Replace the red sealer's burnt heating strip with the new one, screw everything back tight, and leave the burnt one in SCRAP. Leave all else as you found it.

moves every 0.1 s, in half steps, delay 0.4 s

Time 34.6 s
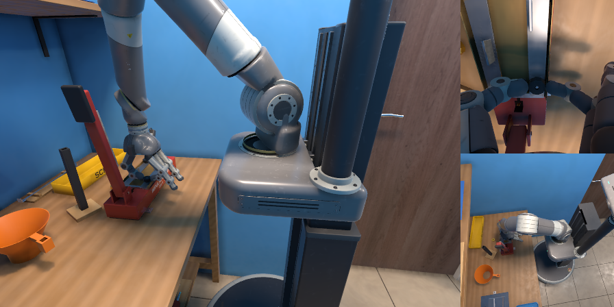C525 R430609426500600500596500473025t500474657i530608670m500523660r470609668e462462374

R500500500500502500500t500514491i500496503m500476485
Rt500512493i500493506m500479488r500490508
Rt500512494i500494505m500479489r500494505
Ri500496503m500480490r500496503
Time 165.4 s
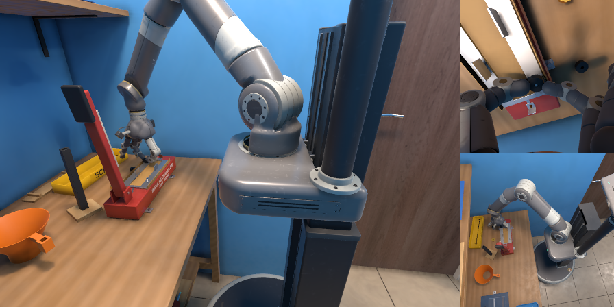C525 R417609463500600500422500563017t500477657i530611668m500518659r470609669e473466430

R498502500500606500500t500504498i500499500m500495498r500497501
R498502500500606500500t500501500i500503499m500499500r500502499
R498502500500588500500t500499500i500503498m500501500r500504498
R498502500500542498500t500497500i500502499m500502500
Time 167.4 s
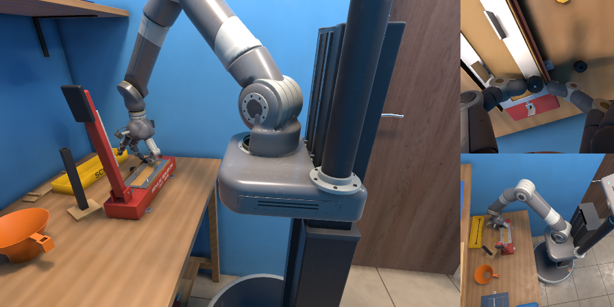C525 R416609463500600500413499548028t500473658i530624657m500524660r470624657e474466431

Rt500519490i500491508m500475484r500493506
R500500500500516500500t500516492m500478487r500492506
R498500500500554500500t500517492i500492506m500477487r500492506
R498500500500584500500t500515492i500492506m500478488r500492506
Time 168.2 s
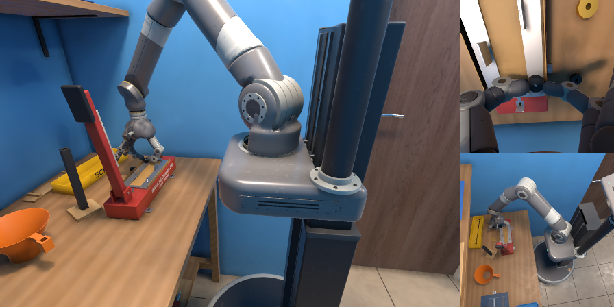C525 R416609463500600500405500533019t500476657i530615665m500518658r470615665e475466433

R498502500500596500500t500509495i500498501m500488494r500493504
R498502500500596500500t500509496i500498501m500489495r500496502
R498502500500594500500t500508496m500490495
R498502500500594500500t500505498m500494497
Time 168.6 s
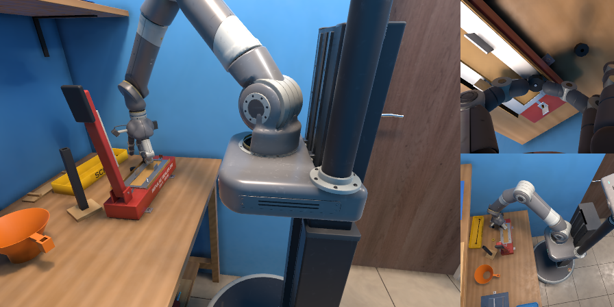C525 R417609463500600500443500582018t500476658i530607671m500518659r470606671e471466427

R498502500500594500500t500501500i500501499m500498500r500501500
R498502500500578500500t500499500m500501500
Rt500497500m500502500r500501500
R500502500500490500500t500495500i500501500m500503499
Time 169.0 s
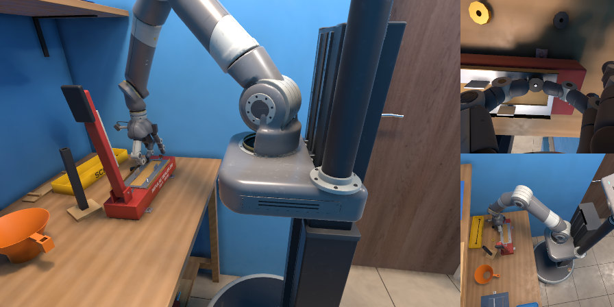C525 R417609463500600500521500598019t500476658i530605672m500518659r470599675e466466420

R500502500500444500500
R500502500500416500500t500498500m500502500
R498500502500408500500i500506496m500502501r500509494
R498498500500406500500t500501500i500508494m500502501r500511493e523496534
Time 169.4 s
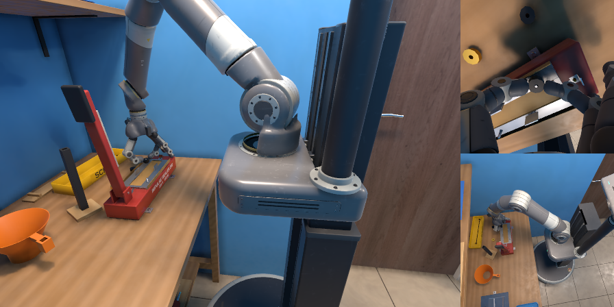C525 R417609463499600500567500574021t500476658i530606671m500520660r470600675e463467415

R500498500500406500500i500508494r500512492
R500500500500408500500i500507494r500513491
R498500498500408500500i500510492m500501500r500512491
R498500498500408500500t500506500i500510492m500496500r500511491
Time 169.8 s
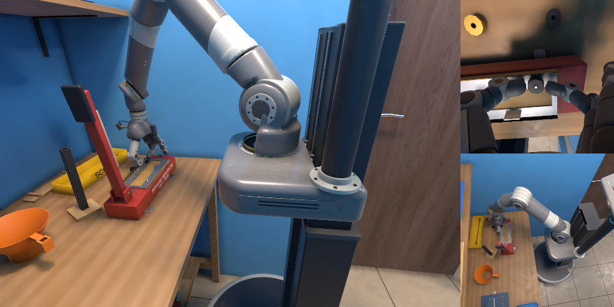C525 R416609463500600500519500598027t500472658i530608670m500522659r470602674e466466420

R500500500500408500500
R500500500500424500500t500501500
R500500502500464500500t500500499m500499499
R500502502500510500500t500506497i500498502m500491496r500499500
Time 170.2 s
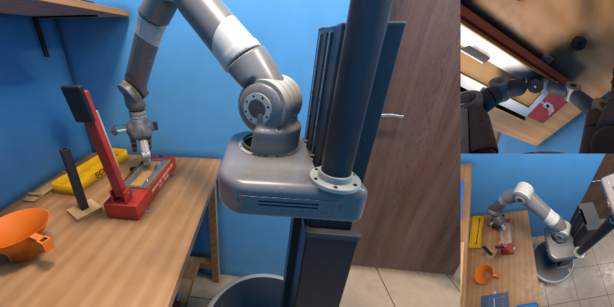C525 R416609463500600500457500590028t500473658i530616664m500524660r470616665e471466427

R500502502500556500500t500513494i500494505m500482490r500496503
R500500502500584500500t500517492i500491508m500477486r500493506e485500478
R500500500500594500500t500514492i500491507m500480488r500494505
R500500500500594500500t500515493i500492506m500480489r500495504
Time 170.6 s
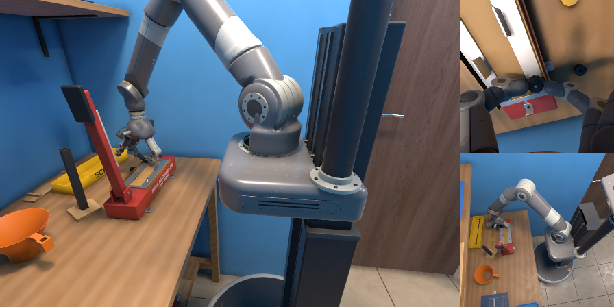C525 R416609463500600500413500549022t500475658i530624657m500520660r470622659e474466431

R498500500500594500500t500514493i500492506m500481490r500495503
R500500500500594500500t500512495i500492505m500483492r500496503
R500502500500594500500t500511495i500493505m500485493r500498501
R500502500500594500500t500506497i500498501m500491496r500502499
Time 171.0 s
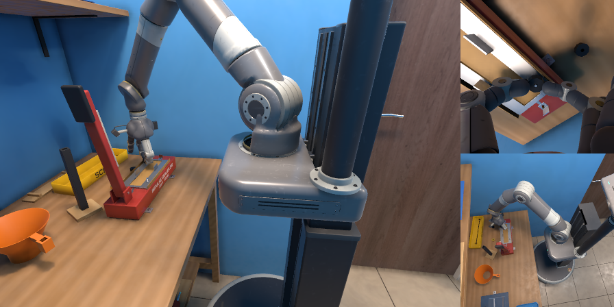C525 R417609463500600500451500587017t500477657i530616664m500517658r470614666e471466427

R500502500500594500500t500501499i500504497m500498499
R498502500500576500500t500498500i500504497m500501500e484504479
R498502500500536500500t500497500m500502500r500503498
R500502500500490500500t500495500m500503499
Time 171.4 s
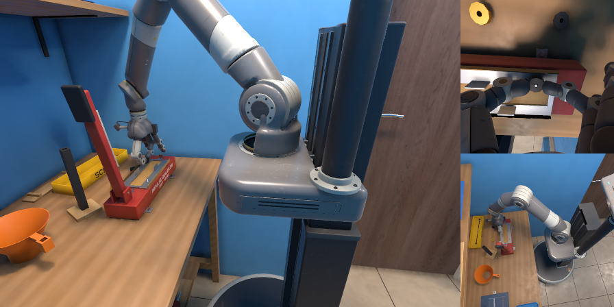C525 R417609463500600500521500598017t500477657i530607671m500517659r470607671e466466420

R500502500502440500500m500503500
R500502500502408500500i500505496m500503500
R500500500500400498500t500499500i500505496m500503500r500505496
R498500502500400498500m500502501r500508494
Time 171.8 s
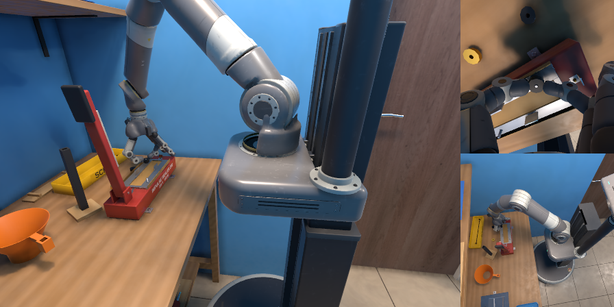C525 R417609463499600500567501574019t500476657i530607671m500519659r470607671e463466416

R498500500500400500500t500500501i500514490m500502501r500511492
R500500498500400500500t500501501i500513491r500509493
R500498498500400500500r500513489
R498500500500400500500r500509492
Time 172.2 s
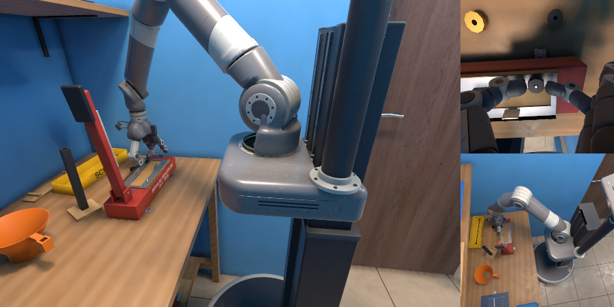C525 R417609463500600500514500599026t500473657i530607671m500522659r470608670e466466421

R498500500500400500500i500507494
R500500498500400498500e526506538
R500500498500400498500
R500500500500416500500r500501499
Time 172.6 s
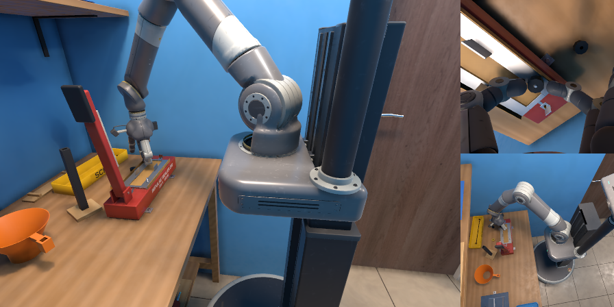C525 R416609463500600501441499580027t500473658i530617663m500524660r470617664e471466427

R500500500500456500500
hold
R500500500498500500500
R500500500
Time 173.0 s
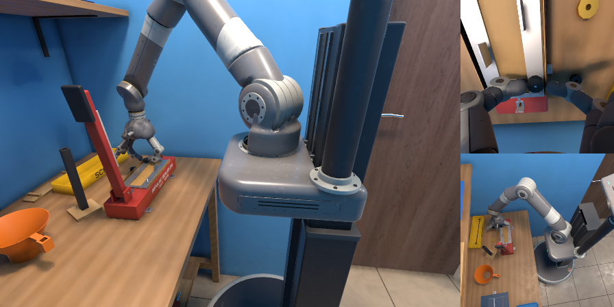C525 R416609463500600501403500525027t500473658i530623658m500524660r470623658e476467435

hold
R500500500503500505500
R500502500509496516500
R502502500513496522500m500496501
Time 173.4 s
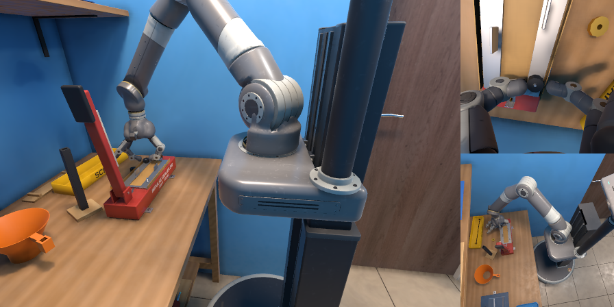C525 R416609463500600500400500495027t500473658i530624658m500524660r470624657e478467437

R502500498507502513500
R500500498501506504500m500495500
R498502500500508500500t500501500m500499499
R500500500498516500500t500504498i500499501m500495497r500498502
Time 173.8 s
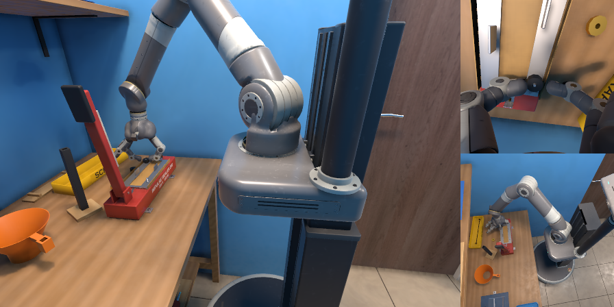C525 R416609463494600503400494494027t500473658i530624658m500524660r470624657e479465436

R500500500496532503500t500508497i500495504m500491495r500494505
R500500502495552503500t500510495i500491507m500486493r500493506
R500500500491576504500t500510496i500492507r500492506
R498500500489592506500t500511495i500492506m500486494r500492506
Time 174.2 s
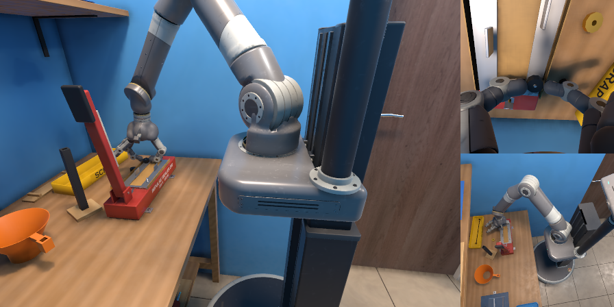C525 R416610463488599506401489496023t500473658i530624658m500520660r470624657e480464434

R500500500489598506500i500492506r500492506
R500500500487600507500i500492505r500492505
R500502500487602507500i500492505r500492505
R498502500491584506500i500493504r500492505
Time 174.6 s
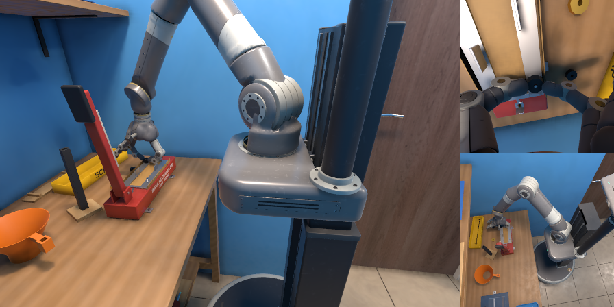C525 R416610463489599506405487528019t500475658i530618663m500517658r470619662e478463431

R498502498496544503500t500512494i500493504r500492505
R498502498498512500500i500494503r500492505
Ri500495503r500492504
Ri500495502
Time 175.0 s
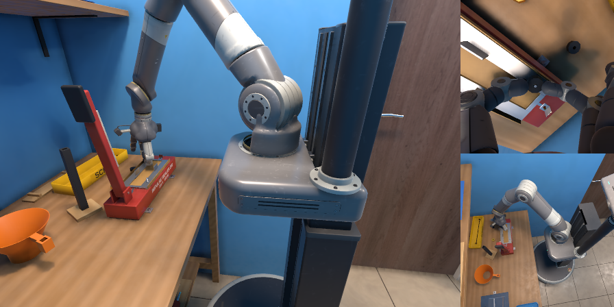C525 R416609463488599506460490591019t500475658i530607670m500517658r470608669e474462425

R500500500500500500500
hold
Ri500497501r500498500
hold
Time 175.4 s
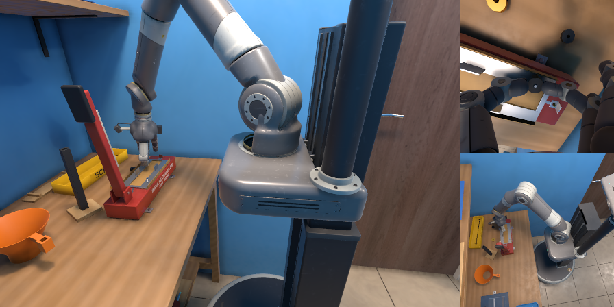C525 R417609463488599506479491597019t500475658i530600674m500517658r470599675e472462423

Rt500508496i500499500m500490496r500499500
R498502500t500502499i500501500m500497499r500501500
Rt500499500i500502499m500501500r500502500
R496502499t500498500m500502500
Rt500497500m500504500
R498502500t500496500i500502499m500506501r500502499
Rt500494500i500514493m500508501r500515492
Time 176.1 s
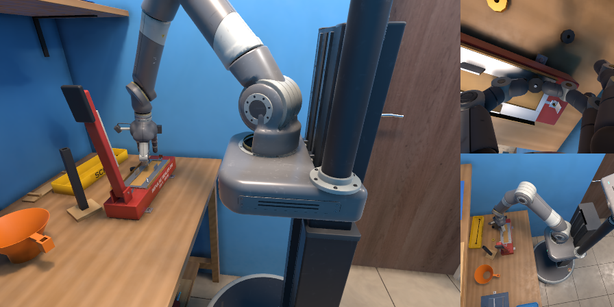C525 R417609463488599506479491597019t500475658i530595676m500517659r470594676e472462423

Rt500496500i500520488r500518489
Rt500499500i500519488r500521486
Rt500501500i500515489r500515489
Rt500502500i500510492r500511492
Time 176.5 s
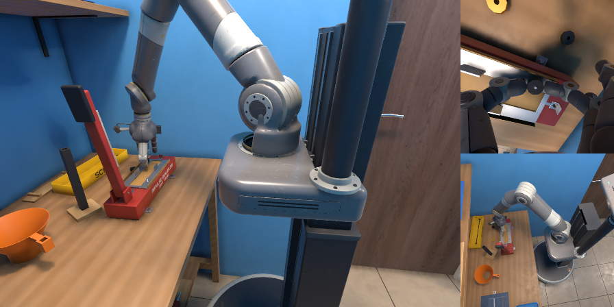C525 R416610463488599506479491597025t500472658i530597675m500521659r470596676e472462423

Ri500506495r500506495
R500496500i500504497
R500480500
R500468500500504498500r500501499
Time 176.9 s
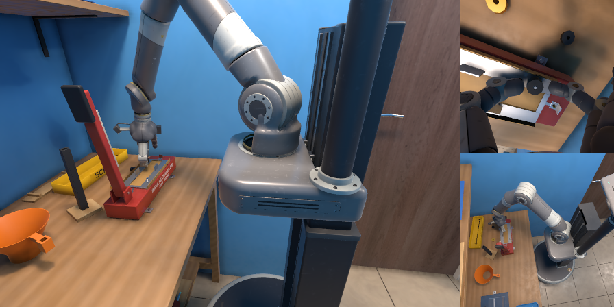C525 R416610463488599506479491597034t500469658i530618663m500527660r470618662e472462423

R493472505501514496500r500501499
R478486513501526496500
R461502518501532494500
R447514523503534493500
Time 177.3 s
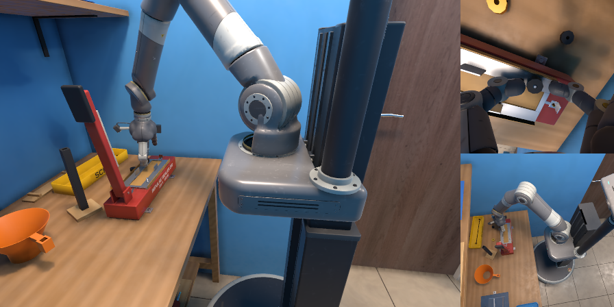C525 R416608463488599506479491597033t500471658i530625657m500527660r470624658e473461422

R438524527503534493500
R436534529503532493500
R445546531503530493500
R459550529503526495500
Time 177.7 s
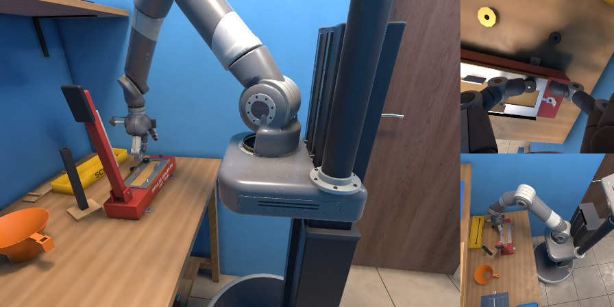C525 R412604466492599508496491600033t500471658i530625657m500527660r470624657e468463418

R477542519504518497500
R492528510502512500500
R498512502
hold
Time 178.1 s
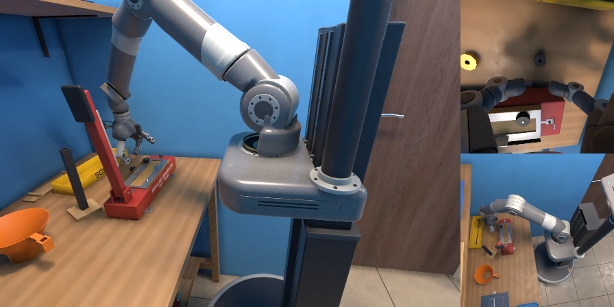C525 R399612472501599511520490597033t500471658i530625657m500527660r470625657e454477417

hold
hold
R500502500
R500508502
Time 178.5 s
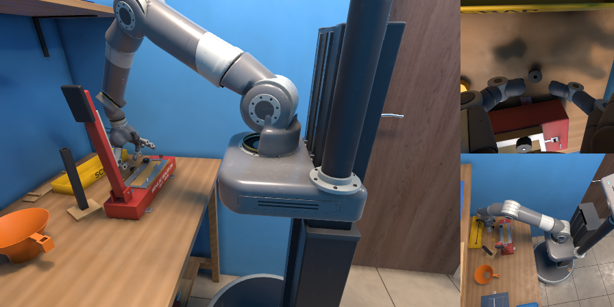C525 R395618475504599511530488595033t500471658i530625657m500527660r470625657e448485417

R503516504
R503522504
R500524502
R500524502
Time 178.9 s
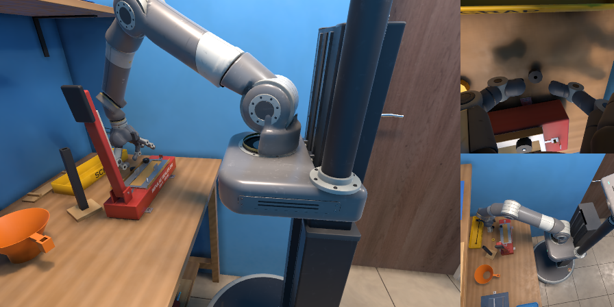C525 R395619475503599512530488595033t500471658i530625657m500527660r470625657e448485417

R500522502t500504500m500496501
R500516500t500505500
R502512500m500495500
R502508500t500504500m500495500
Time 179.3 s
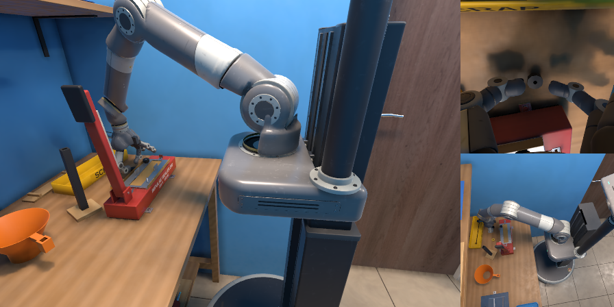C525 R396624475503599511530488595033t500471658i530625657m500527660r470625657e447487418

Rm500495500
Rt500503500m500496500
Rt500499499m500498499
Rt500501498i500497502m500495497r500496504
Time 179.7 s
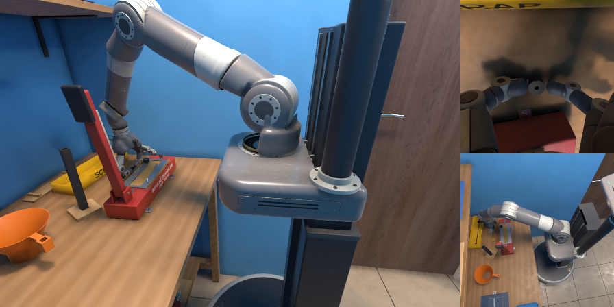C525 R396627476503599512530488595026t500474658i530625657m500523660r470625657e446490419

Rt500503497i500493506m500491495r500493506
Rt500505497i500493506r500493506
Rt500506498i500492506m500491497r500492506
Rt500506498i500492506r500492506
Ri500492506r500492506
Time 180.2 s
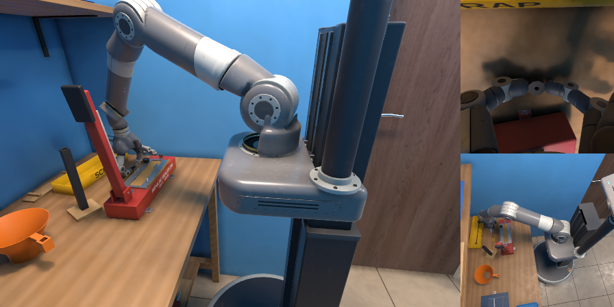C525 R396627476503599511530488595022t500476658i530625657m500520661r470625657e446490419

Ri500492505r500492505
R500498500i500492505m500491496r500492505
R500488500i500492505r500492505
R500474498500500498500i500492505r500492505
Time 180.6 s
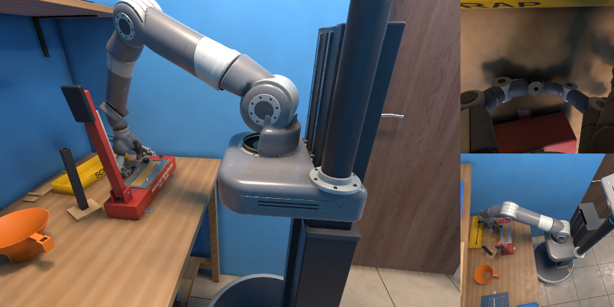C525 R396627476503599512530488595019t500476657i530614665m500518660r470615665e446490419

R502456498502502498500
R505442495502506498500
R513426483501510496500
R522416467501514494500
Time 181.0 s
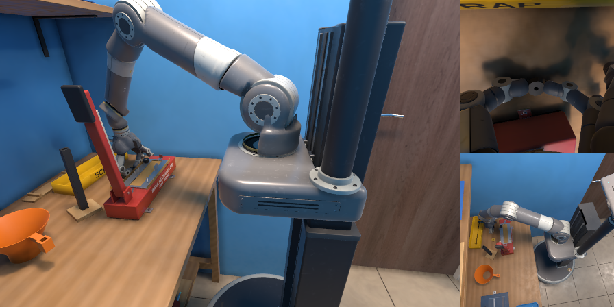C525 R396626476503599512530488595019t500476657i530605671m500518660r470605671e446489419

R534424448501518494500
R548440433501522496500e534440448
R554458424501522496500e536444448
R557470419501520496500
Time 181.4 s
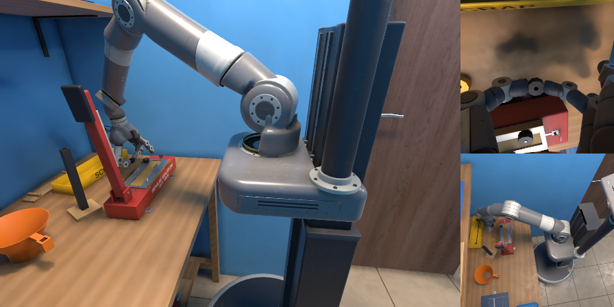C525 R397614474505599512534487593019t500476657i530599675m500518660r470600675e449482414

R556480413500520498500
R558486413500522498500
R560490412500522500500
R556496415498520502500
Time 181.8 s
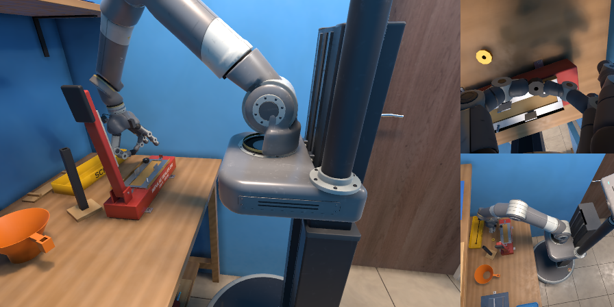C525 R407600460510599512547485587019t500476657i530599675m500518660r470600675e457468403

R554504422498520502500
R548512433498520502500
R530520455498516502500
R514520479498510502500
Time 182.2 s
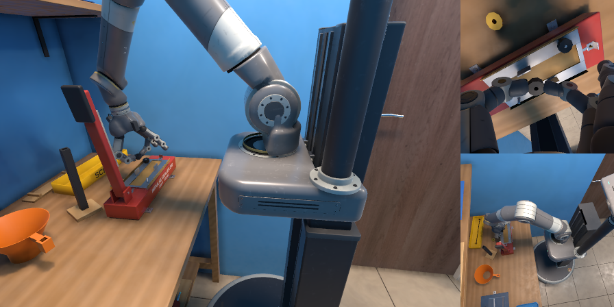C525 R418597444511599511559484579019t500476657i530599675m500518660r470600675e466458391

R505514493
R502504500500502500500
hold
hold
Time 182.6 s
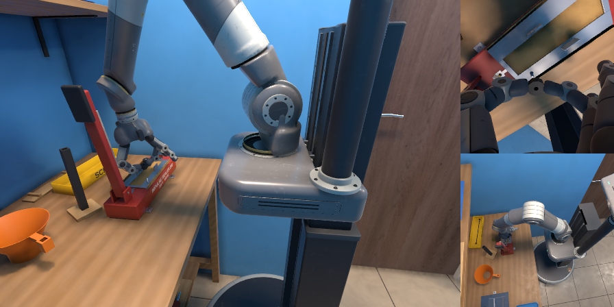C525 R429599427509599509571487569019t500476657i530599675m500518660r470600675e473453384

hold
R500504500
R500510498
R500512500
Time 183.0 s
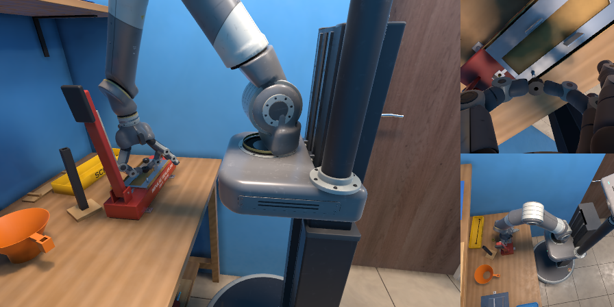C525 R430600426509599509573487567019t500476657i530599675m500518660r470600675e472454384

R498512500
R500512500
R500512500
R500510500
R500510500
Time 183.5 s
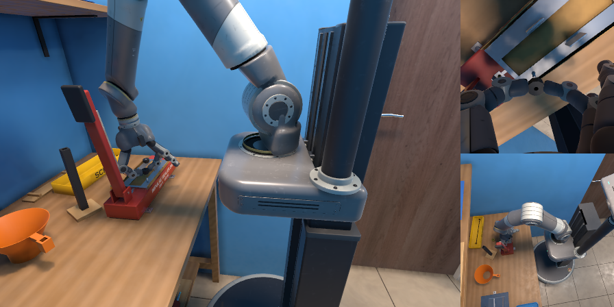C525 R430602426509599509573487567019t500476657i530599675m500518660r470600675e471455384

R500510500
R500510500
R500512500
R500512500
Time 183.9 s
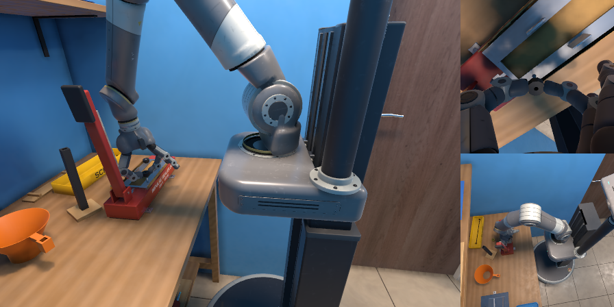C525 R430605426509599509573487567019t500476657i530599675m500518660r470600675e469456385

R500510500
R500508500
R500508500
R500506500t500503499m500495498
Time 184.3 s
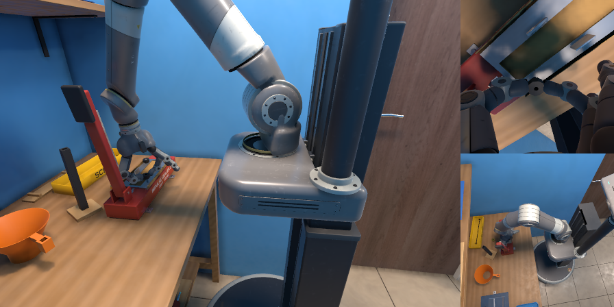C525 R430607426509599509573487567019t500476657i530599675m500518660r470600675e467457385

Rt500501500m500499500
Rt500498500m500501500
R500500500t500497500m500502500
Rt500496500m500503499
